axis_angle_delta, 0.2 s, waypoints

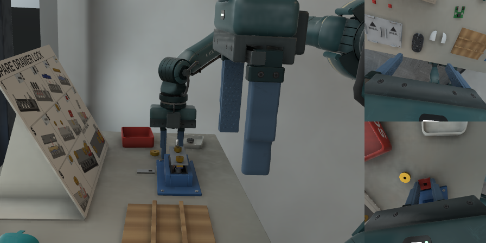R 464 -303 15, 0 0 -100, -100 0 0, 28. L 438 342 253, 0 0 -100, 0 -100 0, 110. Base. Camera 521 709 360, -8 -97 -25, -100 7 5

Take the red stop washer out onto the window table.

right position: 0.0 0.0 -0.4; gripper: 2.3
left position: 0.0 0.0 0.0
base: 0.0 0.0 0.0
